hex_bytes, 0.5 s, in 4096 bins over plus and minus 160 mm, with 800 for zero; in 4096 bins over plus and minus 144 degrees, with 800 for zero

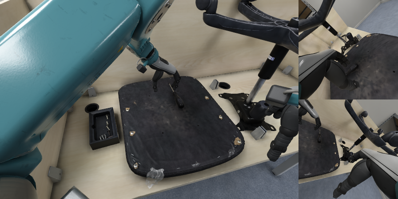R 253 251 174, 0 100 0, 51 0 86, 96, tips 15 -12 123, 21 106 124, 4 106 125. L 65 376 471, 0 100 0, -97 0 -22, 62, tips 15 -8 124, 21 -85 126, 4 -85 125. Camera 596, 0 69 73, 100 0 0

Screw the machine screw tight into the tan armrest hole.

done
